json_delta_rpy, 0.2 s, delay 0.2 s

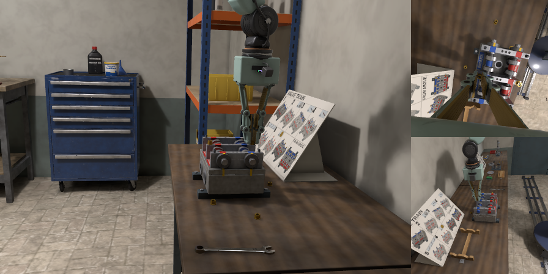R 223 -833 166, 0 0 -100, -6 100 0, 12. Base. Camera -879 -543 427, 96 -13 -23, -12 -99 3

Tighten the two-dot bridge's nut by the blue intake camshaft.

{"arm": {"position": {"x": 0.0, "y": -0.1, "z": -3.1}, "rotation": {"roll": -0.1, "pitch": 0.0, "yaw": -8.2}, "grip": 0.00}}
